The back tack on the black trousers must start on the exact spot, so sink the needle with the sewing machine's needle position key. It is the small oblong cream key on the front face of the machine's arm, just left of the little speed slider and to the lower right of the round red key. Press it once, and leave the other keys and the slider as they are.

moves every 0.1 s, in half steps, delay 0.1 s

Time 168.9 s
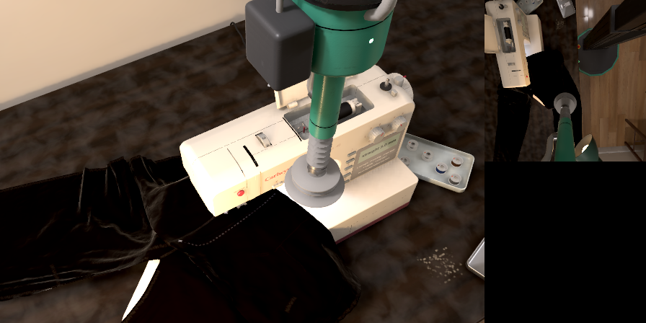C552 R510577306500600500548500412040e557470254

hold
R500508504503498503500
R500522511508494508500
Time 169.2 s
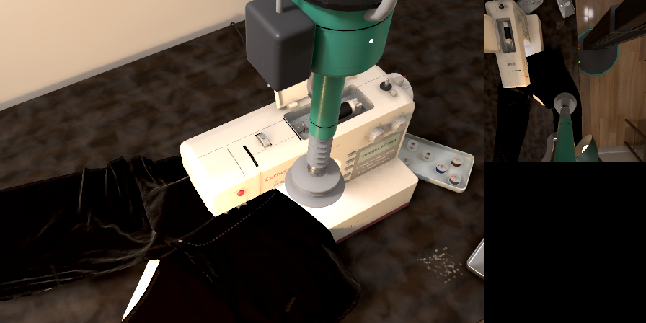C552 R510578306499600501548501412040e557470254

R501542518515492511500
R504560526522488516500
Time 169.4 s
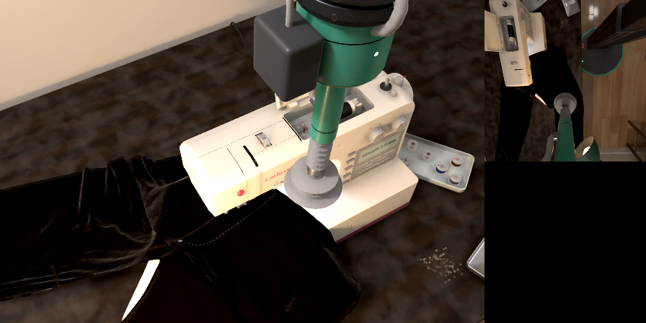C552 R510582308495600506551507414040e557470254

R505568530525484517500
R504570532529484519500
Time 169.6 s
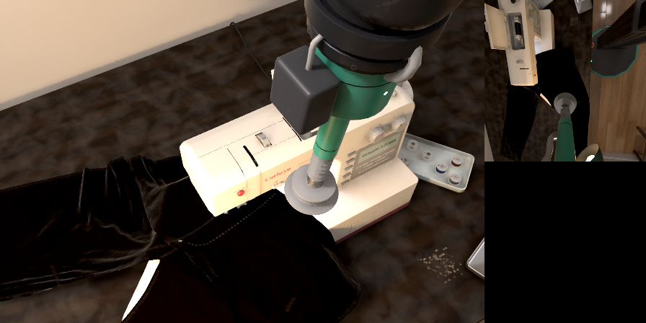C552 R510587310490599512554515417040e557470254

R504570532530486517500
R504570532531486515500
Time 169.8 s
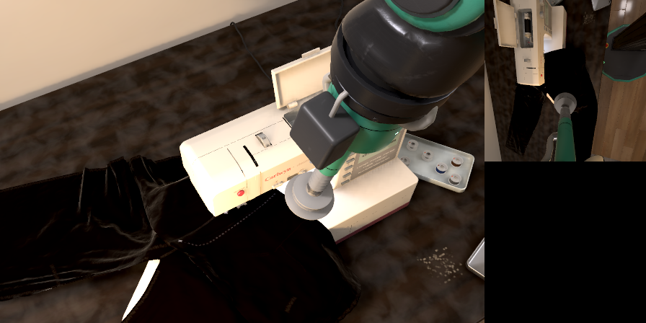C552 R511595314483596521557527422040e557471256

R502570531531486513500
R502568531533488514500
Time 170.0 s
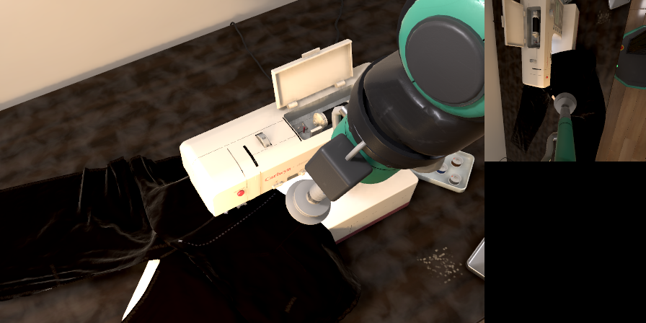C552 R511602318477593530559538429040e555473259

R504568532534488512500
R507568535535490510500
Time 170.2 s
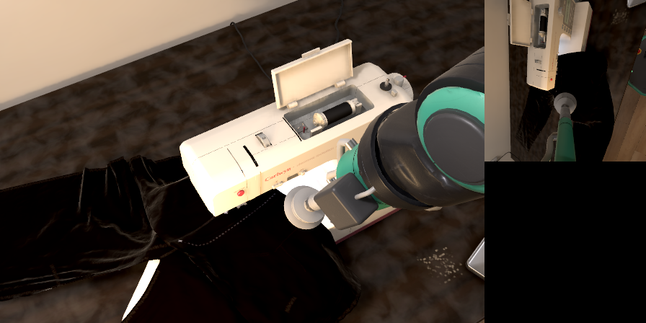C552 R512610321471587539560548436040e552477264

R503570534535490510500
R503570534536492508500
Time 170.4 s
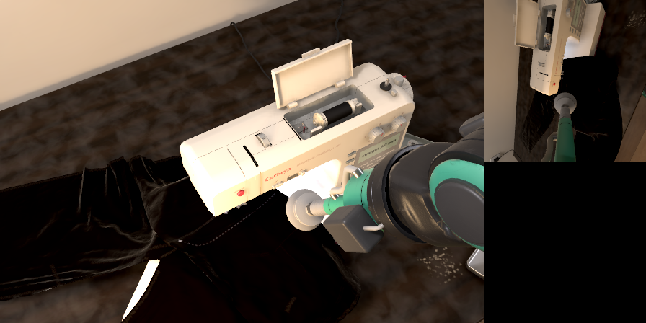C552 R512617324467581548561557445040e548483271

R503570534536494507500
R503570534536494507500
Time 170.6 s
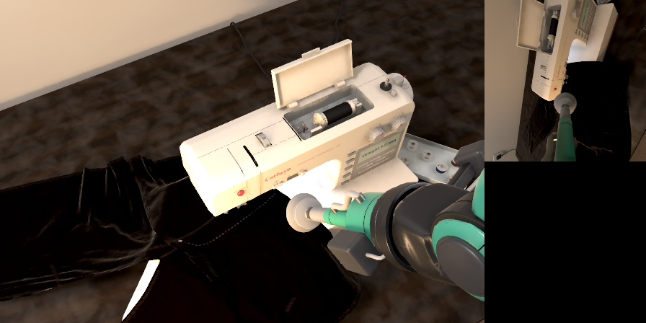C552 R513627329463572559561567457040e542498282

R502570531537494505500
R502568531538494503500
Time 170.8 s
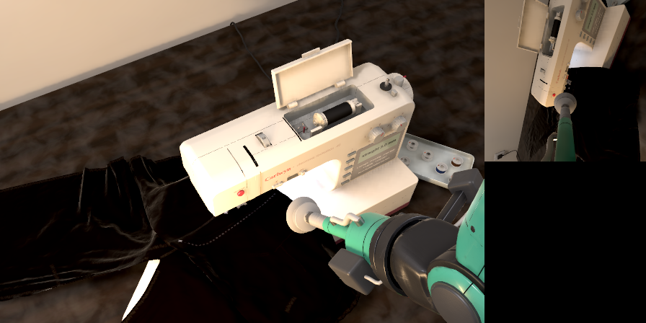C552 R514634333460563567560573467040e539511288

R503564529536494502500
R504558526532494501500
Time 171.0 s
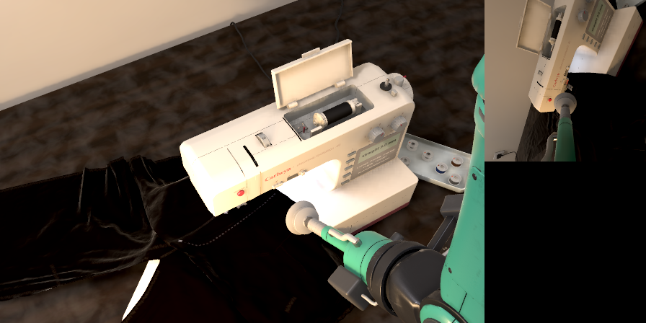C552 R514641336459554573561576478040e538525293

R502548520526496500500
R503536514520498500500
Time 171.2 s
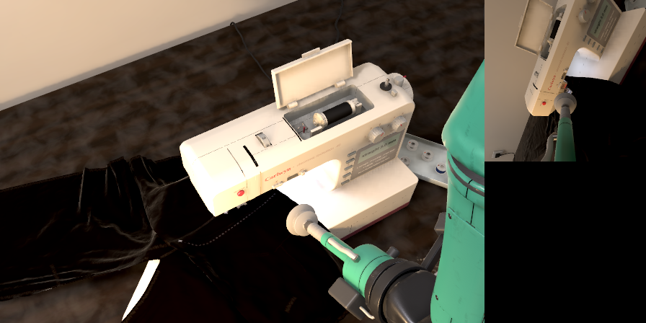C552 R514645338458548577561578485040e537531294

R501520509513500501500
hold
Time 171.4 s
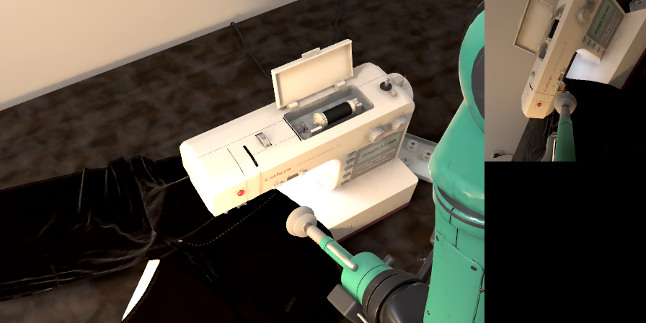C552 R515649339457543579562578491040e537539295

hold
hold
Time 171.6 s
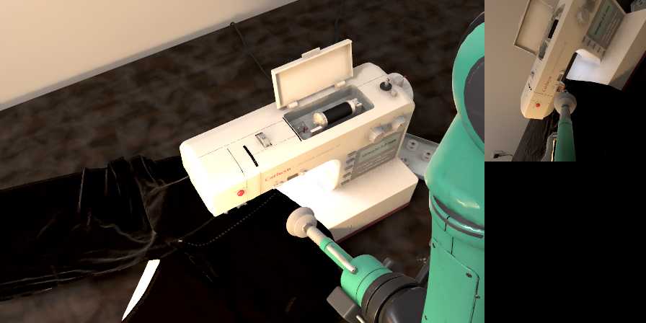C552 R515649340457542580561579491040e537542295

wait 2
R499500497
hold
R499498497
hold
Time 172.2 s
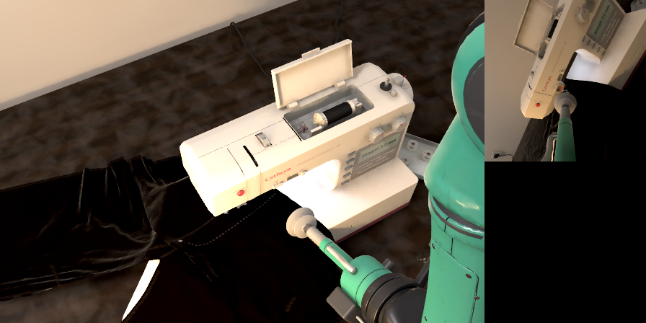C552 R515649339457542580561579491040e537541295

hold
R492504514
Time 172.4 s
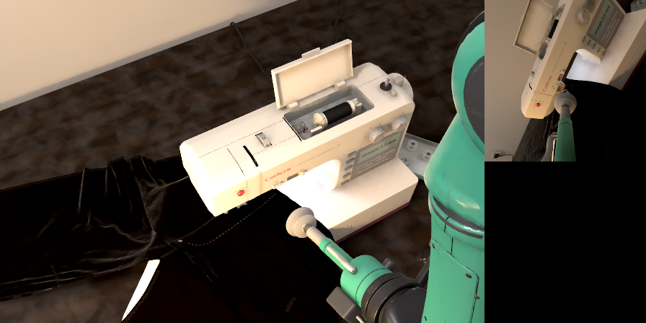C552 R514649339457542580561579491040e537541295

R484512532
R475518548
